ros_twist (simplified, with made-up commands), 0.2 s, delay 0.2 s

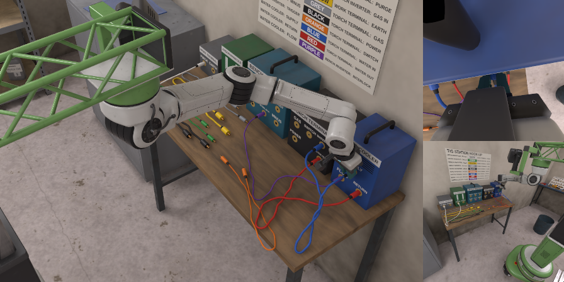R 933 -250 955, 37 -4 -93, -10 -100 1, 16. Base. Camera -56 -800 2085, 45 58 -68, 78 -63 -2

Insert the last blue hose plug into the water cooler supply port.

twist: {linear: {x: 0.003, y: -0.001, z: -0.003}, angular: {x: 0.00, y: 0.00, z: 0.00}}
gripper: {position: 0.031}
cmd_vel: {linear: {x: 0.000, y: 0.000}, angular: {z: 0.00}}
